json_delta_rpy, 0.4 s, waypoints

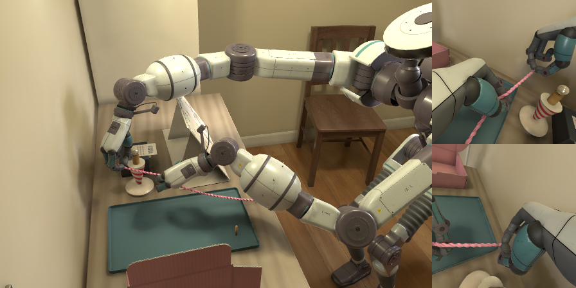R 1025 -346 942, -4 0 -100, 88 47 -3, 0, tips 24 47 134, 28 66 136, 9 55 81. L 921 -268 896, 27 -68 -69, -93 -37 0, 0, tips 21 -51 153, 33 -62 155, 9 -62 155. Base. Camera 1269 715 1759, -40 -71 -57, -87 50 0

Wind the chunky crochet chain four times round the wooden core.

{"right": {"position": {"x": 8.9, "y": -81.5, "z": -7.4}, "rotation": {"roll": -0.5, "pitch": -0.4, "yaw": -0.2}, "thumb": {"thumb_x": 0.7, "thumb_y": 5.2, "thumb_z": -2.5}, "index": {"index_x": 0.6, "index_y": -4.6, "index_z": -1.8}, "middle": {"middle_x": 0.0, "middle_y": -0.5, "middle_z": 0.7}}, "left": {"position": {"x": 1.2, "y": -0.6, "z": 0.7}, "rotation": {"roll": 0.0, "pitch": 0.0, "yaw": 0.4}, "thumb": {"thumb_x": 1.2, "thumb_y": -8.0, "thumb_z": -2.9}, "index": {"index_x": -1.3, "index_y": 4.5, "index_z": -1.7}, "middle": {"middle_x": -0.4, "middle_y": 3.9, "middle_z": -2.0}}, "base": {"forward": 0.0, "left": -0.1, "turn_left": 0.0}}
